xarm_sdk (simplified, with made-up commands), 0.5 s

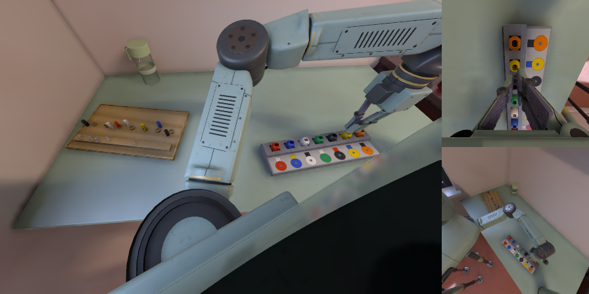R 299 -519 92, 0 1 -100, -96 28 0, 6. Base. Head -27 57. Camera 218 -32 428, 48 -24 -84, -45 -89 0
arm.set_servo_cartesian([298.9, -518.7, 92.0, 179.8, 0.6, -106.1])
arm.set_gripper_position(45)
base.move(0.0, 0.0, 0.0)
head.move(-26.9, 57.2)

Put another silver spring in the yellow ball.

arm.set_servo_cartesian([297.1, -526.7, 90.0, 180.1, 0.0, -106.1])
arm.set_gripper_position(31)
base.move(0.1, 0.2, 0.0)
